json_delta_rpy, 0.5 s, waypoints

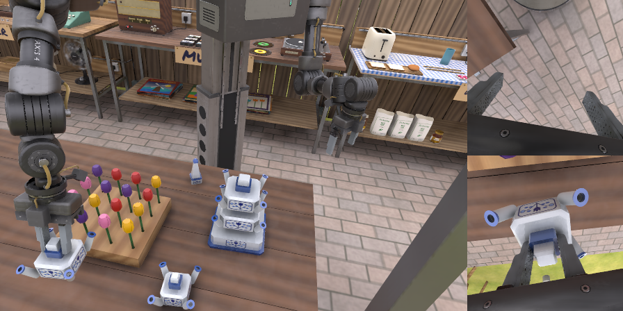R 375 -750 150, 22 -17 -96, 62 78 0, 33. L 440 125 153, 0 0 -100, 0 100 0, 110. Camera 882 -688 691, -64 50 -59, 57 82 7

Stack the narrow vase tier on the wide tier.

{"right": {"position": {"x": 60.9, "y": 169.8, "z": 85.9}, "rotation": {"roll": 1.5, "pitch": -1.1, "yaw": 35.8}, "grip": 0.21}, "left": {"position": {"x": -0.1, "y": 0.3, "z": 0.3}, "rotation": {"roll": -0.1, "pitch": 0.0, "yaw": 0.1}}}
